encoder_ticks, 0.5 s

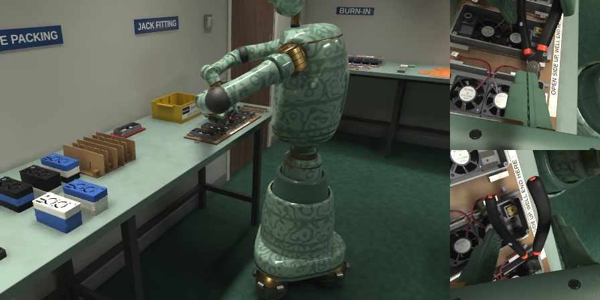R joints 86 23 -96 95 -102 102 146, 359 -53 79, -53 10 -84, -79 29 54, 56. L joints 72 43 -93 109 -86 48 -72, 377 28 57, -19 -74 -65, -96 26 -2, 0. Torso joints 302. Base. Camera -22 1648 607, 22 -90 -38, -97 -24 0
3024,2312,951,3133,890,3204,3713,56,2870,2537,989,3289,1065,2590,1231,0,302,0,0,2048

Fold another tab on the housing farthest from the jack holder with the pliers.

3030,2200,960,3016,898,3217,3711,47,2876,2610,1022,3259,1142,2676,1088,5,302,0,0,2048
